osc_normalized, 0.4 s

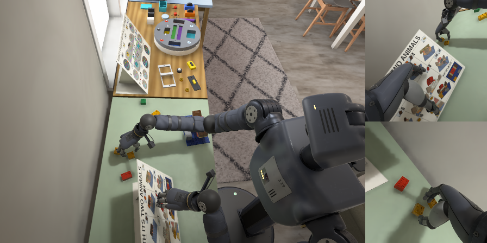R 566 -386 54, 0 0 -100, 99 14 0, 43, tips 15 18 124, 24 76 125, 6 76 125, -10 41 66, -21 39 60. L 420 -60 201, 0 0 -100, -82 57 0, 96, tips 15 12 123, 21 -106 124, 4 -106 125, -13 -107 122, -28 -104 102. Base. Camera 533 179 1159, -20 -52 -83, -96 25 8

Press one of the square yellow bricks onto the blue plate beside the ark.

[0.005, -0.001, -0.148, -0.008, 0.011, -0.014, 0.11, 0.000, 0.000, 0.000, 0.000, 0.000, 0.000, 0.000, 0.000, 0.000, 0.000, 0.000, 0.000, 0.000, 0.000, 0.000, 0.000, 0.000, 0.000, 0.000, 0.000, 0.000, -1.00, 0.000, 0.000, 0.000, 0.000, 0.000, 0.000, 0.000, 0.000, 0.000, 0.000, 0.000, 0.000, 0.000, 0.000, 0.000, 0.000, 0.000, 0.000]
